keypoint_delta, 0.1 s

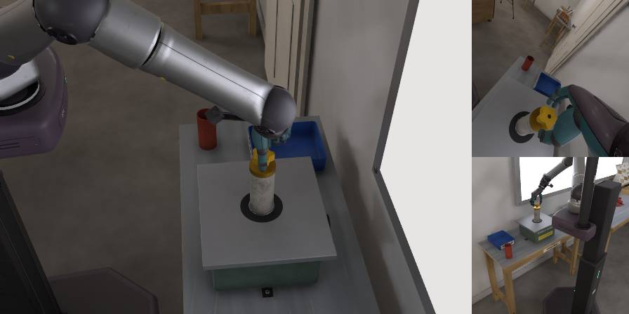R 45 787 831, 0 100 0, 6 0 100, 53, tips 15 13 124, 24 81 126, 6 81 125, -10 40 66, -21 39 60. Camera 1098, -1 69 72, 100 1 0

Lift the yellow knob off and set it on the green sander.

R499500498457499513543499489t500500500i500501500m500501500r500500500l500500500
